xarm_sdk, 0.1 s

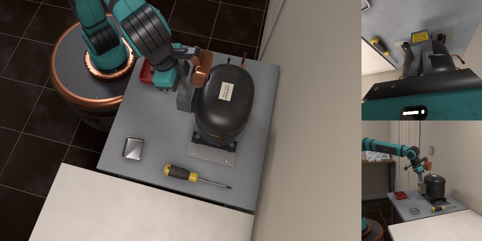R 643 -134 170, 32 13 -94, -39 92 0, 8. Camera 876 -419 864, -24 27 -93, 79 61 -3
arm.set_servo_cartesian([642.6, -134.1, 169.8, -179.8, 20.0, -157.1])
arm.set_gripper_position(62)

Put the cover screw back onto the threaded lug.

arm.set_servo_cartesian([644.4, -129.8, 164.9, -180.1, 20.3, -157.1])
arm.set_gripper_position(46)
